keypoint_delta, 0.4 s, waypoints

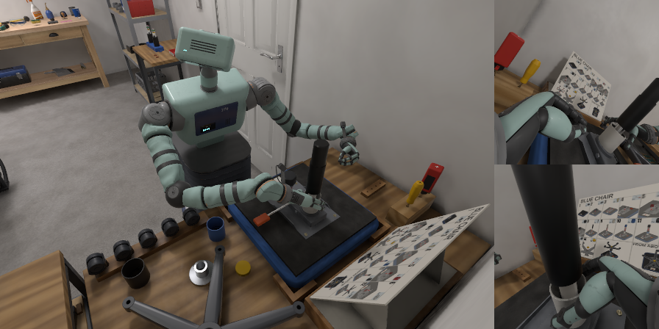R 201 676 624, 50 64 59, 75 2 -66, 75, tips 13 -4 105, 18 83 105, 4 83 105. L 350 652 798, -78 9 -62, -63 0 78, 0, tips 12 -34 104, 18 -42 105, 4 -41 105. Base. Camera 839, -2 64 77, 100 3 0

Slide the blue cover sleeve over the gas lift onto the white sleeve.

R452481462497499504503499498t499499500i499501500m500502500 L500500500t501497500i499502499m499501500 B500500500
